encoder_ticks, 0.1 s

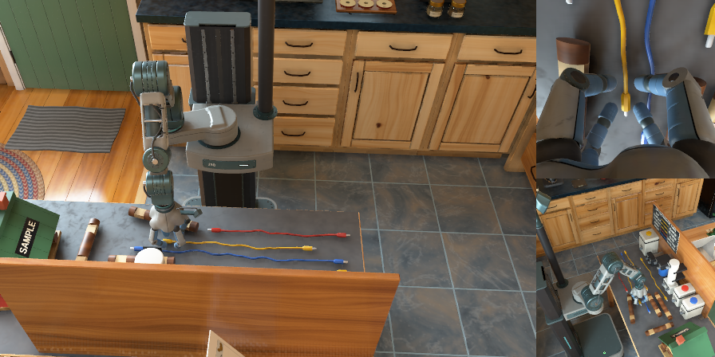R joints 75 -80 29 121 -1 30 54, 432 -127 25, 0 1 -100, 66 -75 -1, 40, tips 0 -29 158, 30 0 157, 0 29 158, -30 0 158. Torso joints 592. Base. Camera 1458 169 1401, -68 0 -73, -1 100 1
2901,1135,2373,3429,2042,2392,2664,40,0,-29,158,30,0,157,0,29,158,-30,0,158,592,0,0,2048

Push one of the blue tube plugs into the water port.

2901,1133,2381,3433,2042,2377,2665,40,0,-30,158,30,0,157,0,29,158,-30,0,158,592,0,0,2048
